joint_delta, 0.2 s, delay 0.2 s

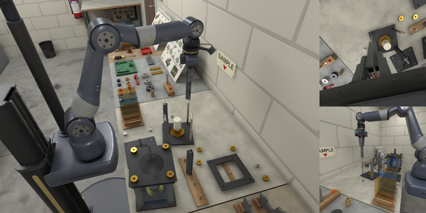R joints -8 32 58 0 90 21, 562 72 1158, 0 0 -100, -23 -97 0, 23. Torso joints 535. Base. Camera 257 -685 1652, 16 76 -63, 97 -24 -5

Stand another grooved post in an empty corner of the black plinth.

R500505538500457500477 B500500500
